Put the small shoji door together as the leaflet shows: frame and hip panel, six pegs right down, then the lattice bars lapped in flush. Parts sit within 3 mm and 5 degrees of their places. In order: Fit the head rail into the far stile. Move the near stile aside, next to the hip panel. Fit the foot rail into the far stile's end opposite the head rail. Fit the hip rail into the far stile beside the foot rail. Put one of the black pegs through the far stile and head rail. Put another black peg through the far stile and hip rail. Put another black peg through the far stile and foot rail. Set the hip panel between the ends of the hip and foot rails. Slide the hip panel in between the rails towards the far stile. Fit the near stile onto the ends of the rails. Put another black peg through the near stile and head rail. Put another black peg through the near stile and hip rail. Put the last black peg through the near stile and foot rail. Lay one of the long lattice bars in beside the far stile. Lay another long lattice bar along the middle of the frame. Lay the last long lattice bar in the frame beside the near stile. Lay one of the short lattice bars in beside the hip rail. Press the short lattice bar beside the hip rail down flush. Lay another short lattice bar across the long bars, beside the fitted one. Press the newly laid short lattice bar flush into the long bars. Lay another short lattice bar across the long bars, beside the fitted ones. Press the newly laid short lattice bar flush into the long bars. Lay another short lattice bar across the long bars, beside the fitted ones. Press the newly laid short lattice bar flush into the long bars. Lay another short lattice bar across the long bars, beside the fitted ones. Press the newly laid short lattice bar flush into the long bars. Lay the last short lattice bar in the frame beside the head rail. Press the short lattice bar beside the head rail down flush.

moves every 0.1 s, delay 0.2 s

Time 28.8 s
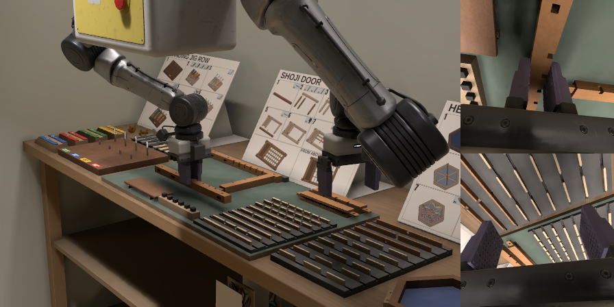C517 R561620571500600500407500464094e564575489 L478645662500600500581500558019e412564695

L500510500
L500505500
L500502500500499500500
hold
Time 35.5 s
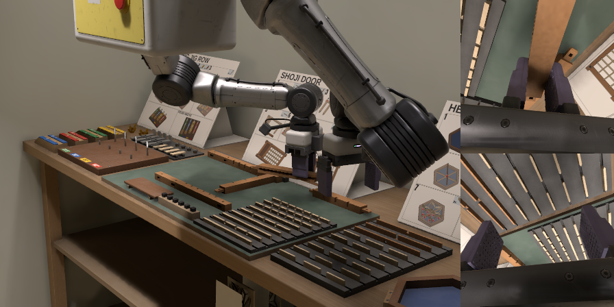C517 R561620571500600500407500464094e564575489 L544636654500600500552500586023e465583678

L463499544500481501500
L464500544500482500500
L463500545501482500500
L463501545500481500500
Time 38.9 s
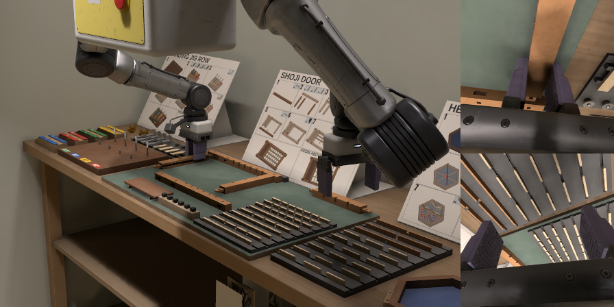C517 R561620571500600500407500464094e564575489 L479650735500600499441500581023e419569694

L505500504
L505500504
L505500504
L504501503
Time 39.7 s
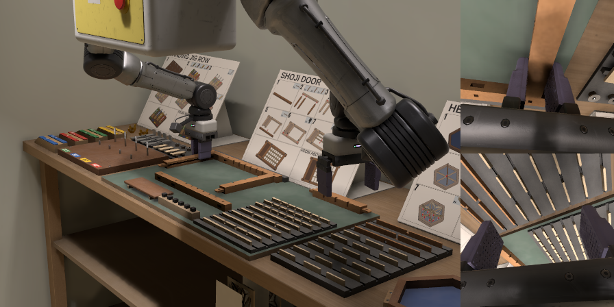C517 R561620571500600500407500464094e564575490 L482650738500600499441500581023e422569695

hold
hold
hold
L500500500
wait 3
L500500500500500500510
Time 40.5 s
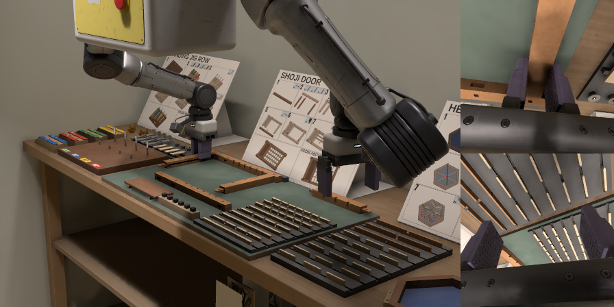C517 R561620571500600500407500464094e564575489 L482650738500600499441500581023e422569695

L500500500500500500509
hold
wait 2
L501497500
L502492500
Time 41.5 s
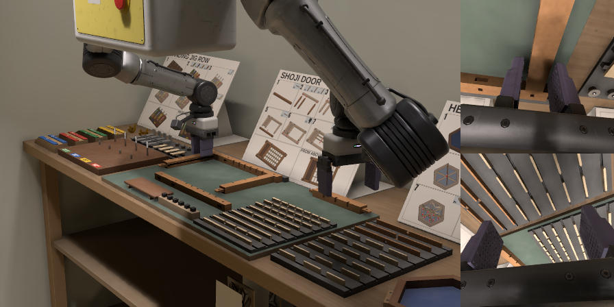C517 R561620571500600500407500464094e564575489 L483646737500600499442500582032e420567696

L535492459500517500500
L538493456500519500500
L539493456500519500500
L539493456500519500500
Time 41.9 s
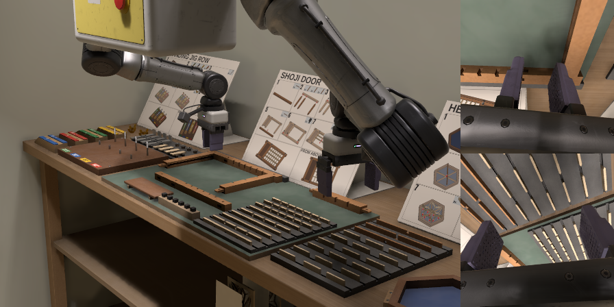C517 R561620571500600500407500464094e564575489 L495641724500600500459500591032e424569695

L539494456500519500500
L538496456499519500500
L539498456499519500500
L539500456500518500500
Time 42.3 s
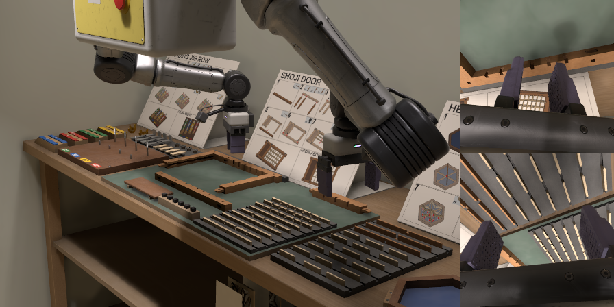C517 R561620571500600500407500464094e564575490 L511638705500600500486500599032e434574693

L539500456500518500500
L538500456500519500500
L538500456500519500500
L539500456500519500500
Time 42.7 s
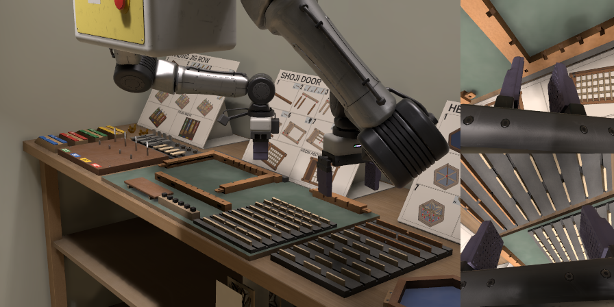C517 R561620571500600500407500464094e564575490 L527638687500600500513500599032e449579688

L539500456500519500500
L539500456500519500500
L538502456500519500500
L538503456500519499500
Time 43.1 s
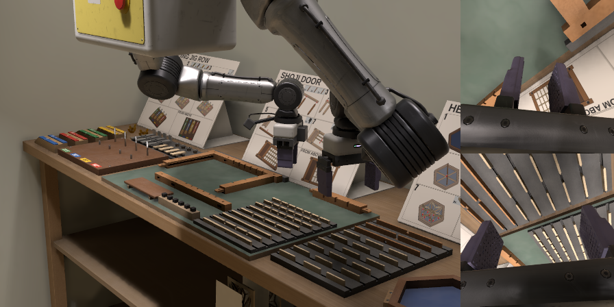C517 R561620571500600500407500464094e564575490 L543638669499600500540500592032e466581680

L538505457500518499500
L538507457499518500500
L537507458500518500500
L535506459500517500500
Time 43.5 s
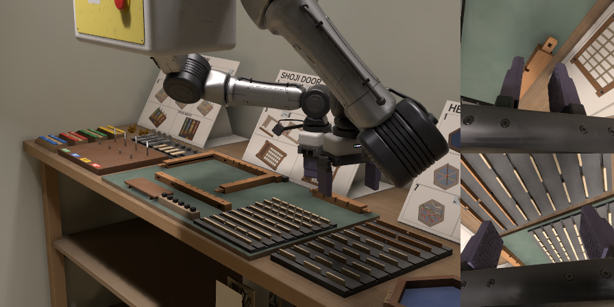C517 R561620571500600500407500464094e564575490 L559640651500600500563500578032e484580669

L529505466500514499500
L521503475500510499500
L511502487500506500500
hold
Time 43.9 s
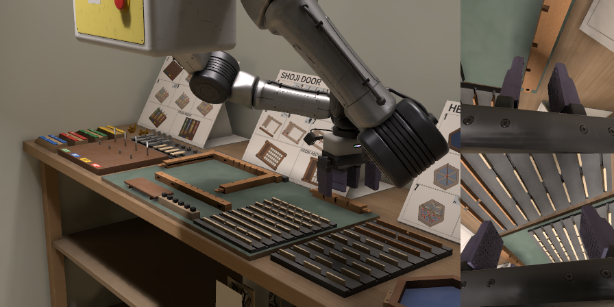C517 R561620571500600500407500464094e564575490 L573642635500600500579500562032e497578656

L501500500
hold
hold
L500507500
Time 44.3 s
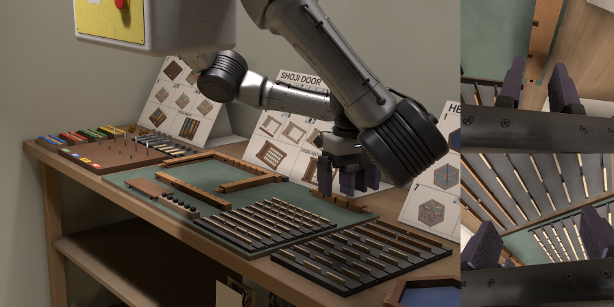C517 R561620571500600500407500464094e564575490 L575642633500600500581500559032e499577655

L500516500
L499520499
L500518499
L500512500
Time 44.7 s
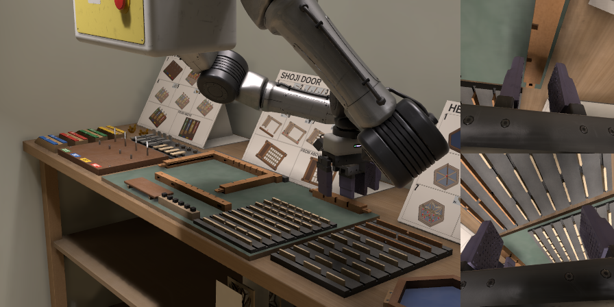C517 R561620571500600500407500464094e564575489 L575647633500600500581500559032e499578652

hold
hold
L500500501500500500468
hold
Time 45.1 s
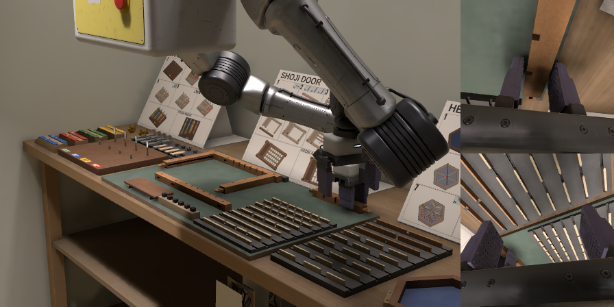C517 R561620571500600500407500464094e564575489 L575651633500600500581500559032e500578651

L500500500
hold
hold
hold
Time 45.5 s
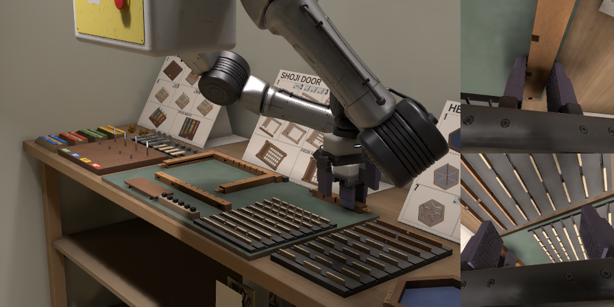C517 R561620571500600500407500464094e564575489 L575651633500600500581500559024e500578651

hold
L500496500
L500491500
L499484501e498497512
L498478502
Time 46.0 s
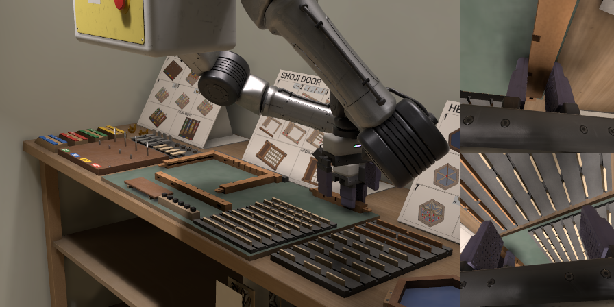C517 R561620571500600500407500464094e564575489 L575649633500600500581500559023e499578652

L491478509500496500500
L482482519500490500500
L471488529500485500500
L464491536500482500500
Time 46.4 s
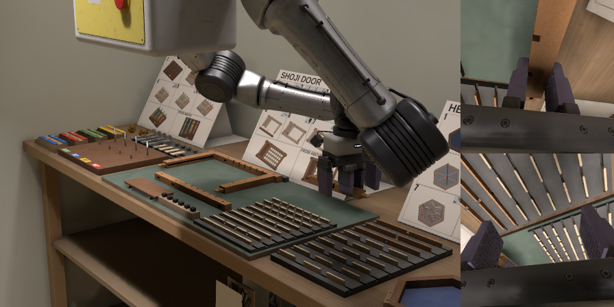C517 R561620571500600500407500464094e564575489 L571641636500600500577500564023e494578660

L461493539500480501500
L460494539500479501500
L461495539500480500500
L460497539500480500500
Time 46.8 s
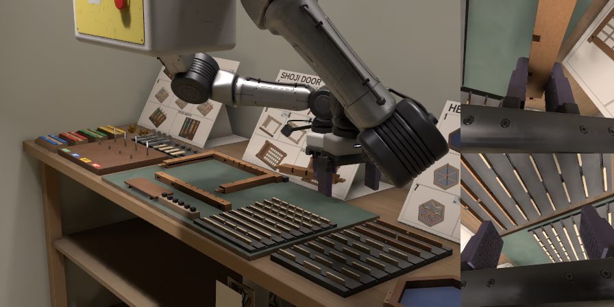C517 R561620571500600500407500464094e564575489 L556637652500600500556500583023e477581673

L460498539500480500500
L461500539500480501500
L461501539500480501500
L461501539500480500500
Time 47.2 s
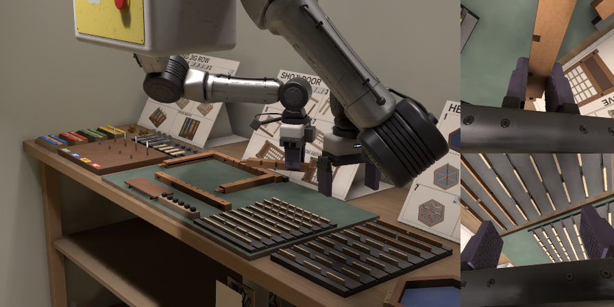C517 R561620571500600500407500464094e564575489 L539636668500600500530500595023e459582682

L461500538500480500500e459491516
L461500538500480500500
L462501539500480500500
L461502539500480500500
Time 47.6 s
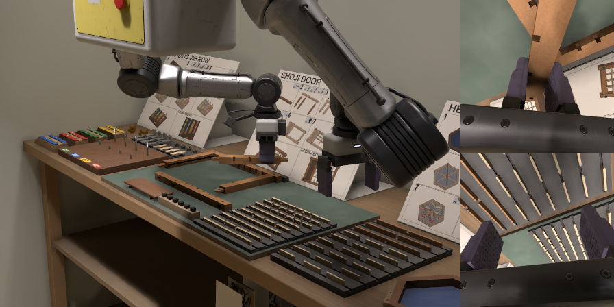C517 R561620571500600500407500464094e564575489 L523636684500600500502500600023e442579688

L461503539500480500500
L461505539500480500500
L461507538500480500500
L461508538500481500500
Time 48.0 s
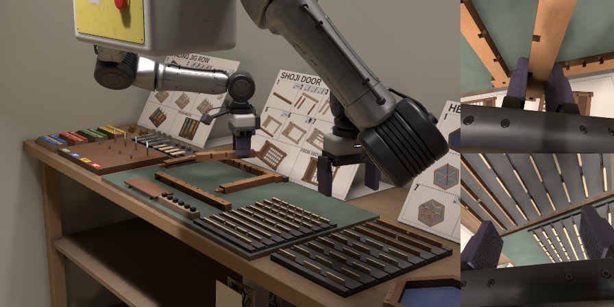C517 R561620571500600500407500464094e564575489 L507637700500600500473500596023e427574691

L463509536500482501500
L466509535500482501500
L475512526500486500500
L484517515501492500500
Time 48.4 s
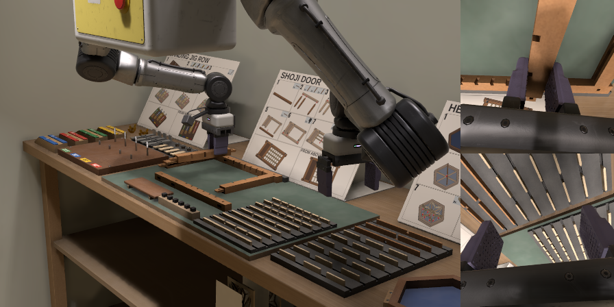C517 R561620571500600500407500464094e564575489 L491641715500600500448500585023e417570692

L493517505
L498513501500499500500
L500507501
hold
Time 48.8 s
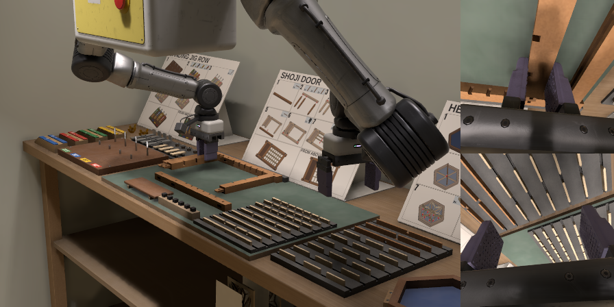C517 R561620571500600500407500464094e564575489 L487647719500600500441500581023e416571691

hold
hold
L500501500
L501503500
L502504501
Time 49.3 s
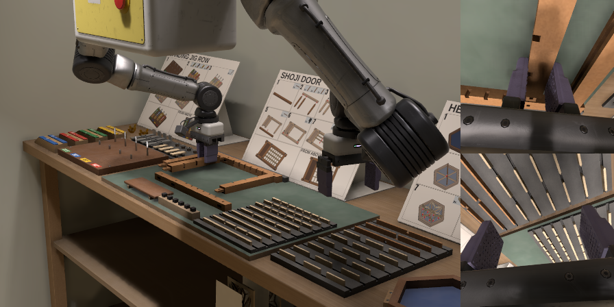C517 R561620571500600500407500464094e564575490 L487648720500600500441500581023e417571691

L503505501
L503504502
L504503502
L504502503
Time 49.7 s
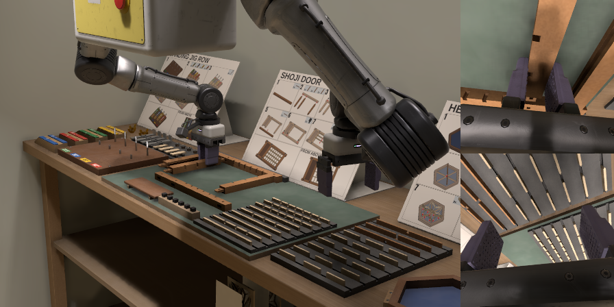C517 R561620571500600500407500464094e564575490 L488650720500600500441500581023e418573691

L505501503
L505501504
L505500504
L505500503
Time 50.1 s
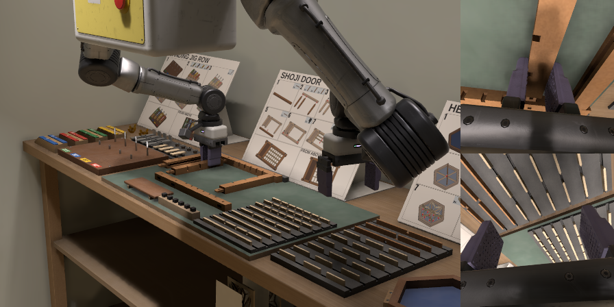C517 R561620571500600500407500464094e564575490 L490651721500600500441500581023e421573691

L505500503
L505500504
L505499504
L504500503
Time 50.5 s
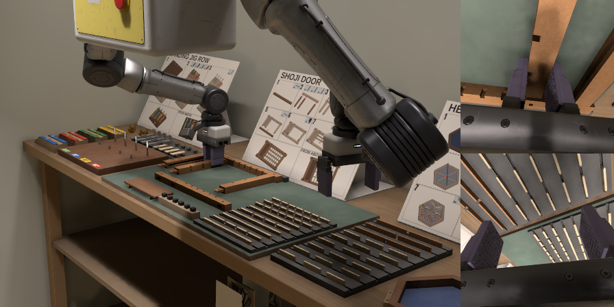C517 R561620571500600500407500464094e564575490 L492651723500600500441500581023e423574691

hold
hold
hold
hold
L500499501500500500510
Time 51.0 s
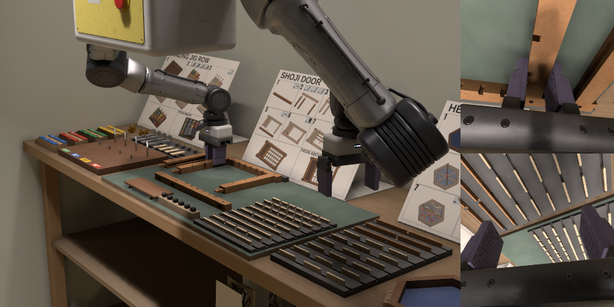C517 R561620571500600500407500464094e564575490 L493651723500600500441500581023e425574691

L500499501500500500509
hold
L501500500
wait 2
L500498500
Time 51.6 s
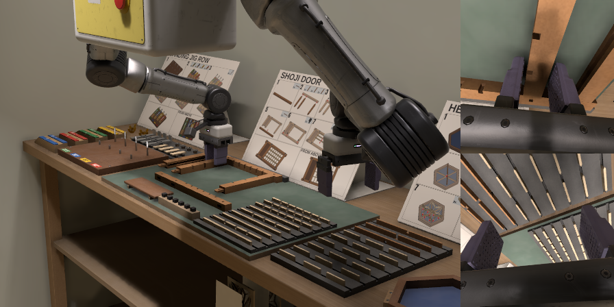C517 R561620571500600500407500464094e564575490 L493651724500600500441500581032e425574691

L500492500
L499486498500501500500
L499481494500503500500
L498481484499506500487
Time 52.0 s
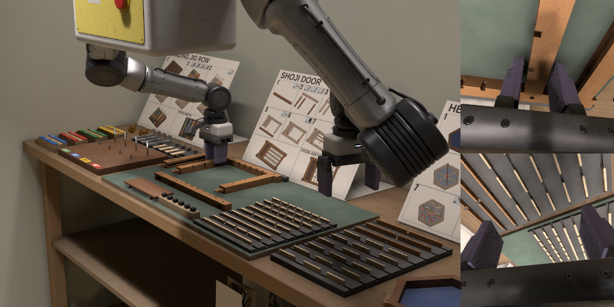C517 R561620571500600500407500464094e564575489 L493647723500600500442500581032e423573692

L497485470499512500500
L495490458500518500500
L495492453500520500500
L495492453500520500500
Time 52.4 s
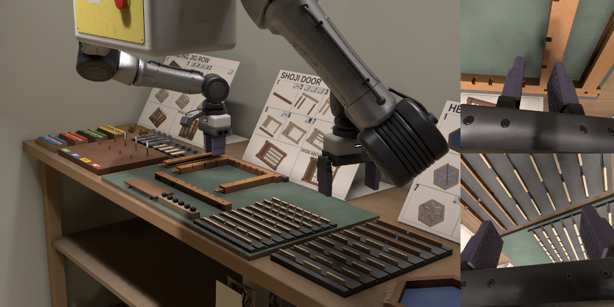C517 R561620571500600500407500464094e564575489 L492641712500600500456500590021e417570692

L496493452500520500500
L495494452500521500500
L496497451499520500500
L496498452499520500500
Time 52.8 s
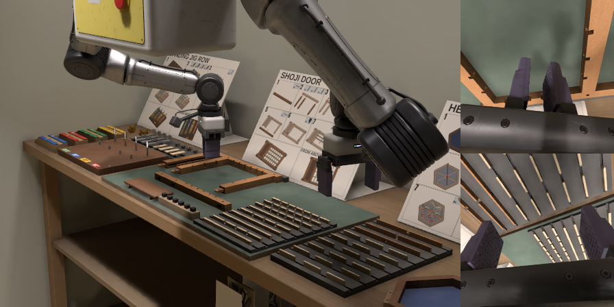C517 R561620571500600500407500464094e564575489 L490638692500600501484499599019e411569691

L495499452499520500500
L495500452500520500500
L496500452500521500500
L496500452500521501500
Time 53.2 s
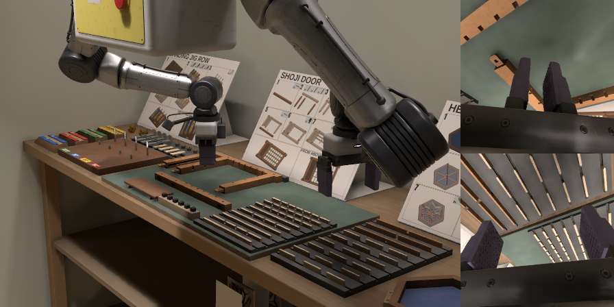C517 R561620571500600500407500464094e564575490 L488637672500600500513500599019e410571688

L495500453500520500500
L495500452500520500500
L495502452499520500500
L496504452499520500500
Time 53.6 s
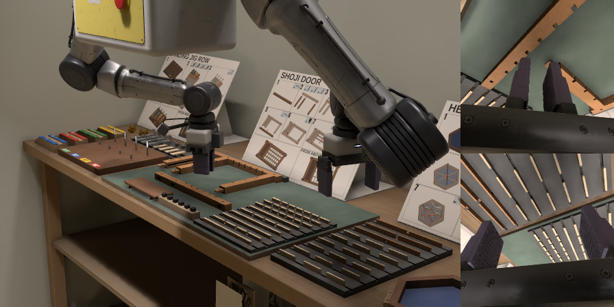C517 R561620571500600500407500464094e564575490 L486637652500600501541499591019e412576684

L496506452500520500500
L495507452500520500500
L495507453500520500500
L496507457500518500500
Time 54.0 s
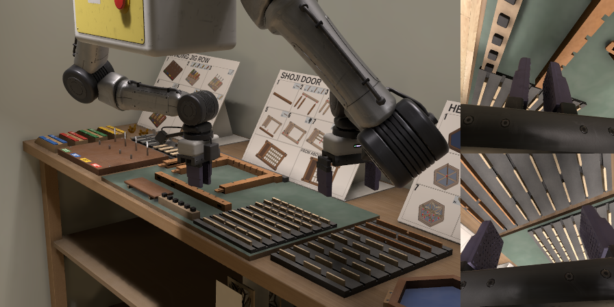C517 R561620571500600500407500464094e564575490 L484639632500600500566500575019e416584677

L497505467500514500500
L498503479500509500500
L499501491
hold
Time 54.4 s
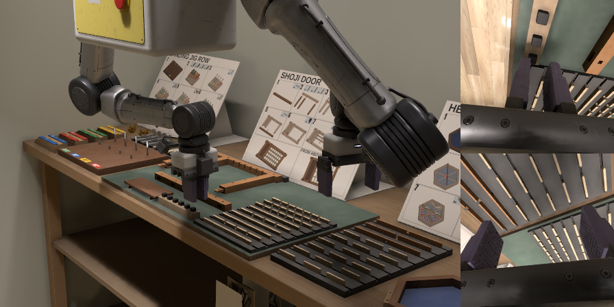C517 R561620571500600500407500464094e564575490 L483642618500600500580499560019e421589671

hold
L499507501
L498513501
L498515501500501501500e502500502
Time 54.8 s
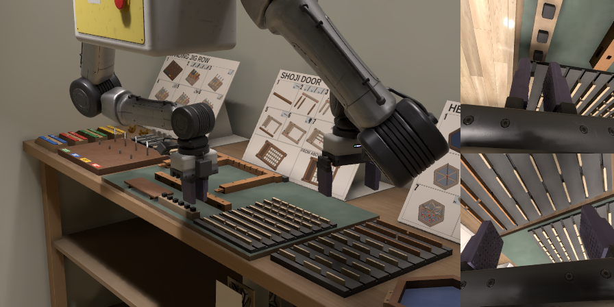C517 R561620571500600500407500464094e564575490 L483643618500600500581499559019e421589670

L500512500
L501507500
hold
hold
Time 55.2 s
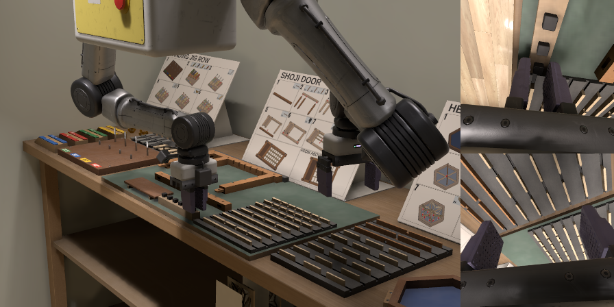C517 R561620571500600500407500464094e564575489 L483648618500600500581500559019e421590670

L500500501500500500481
hold
hold
hold
hold
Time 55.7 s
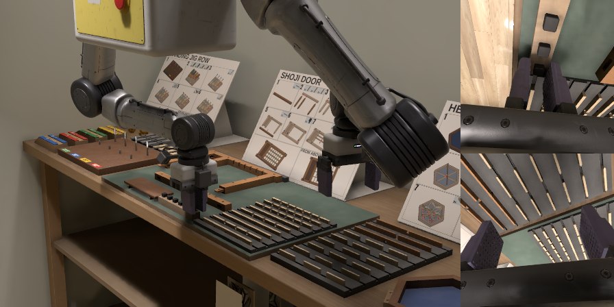C517 R561620571500600500407500464094e564575489 L482648618500600500581500559016e421590670

hold
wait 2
L500496500
L500491500
L500485500
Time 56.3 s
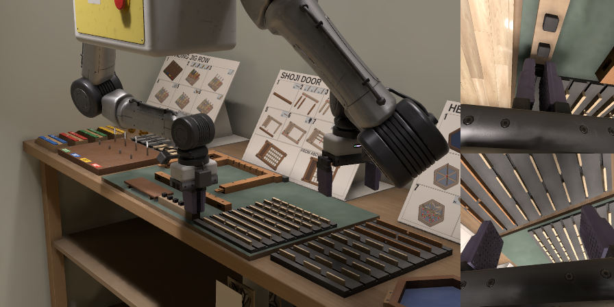C517 R561620571500600500407500464094e564575489 L482648618500600500581500559010e421589670

L502481502
L507480509
L514482520
L523486532
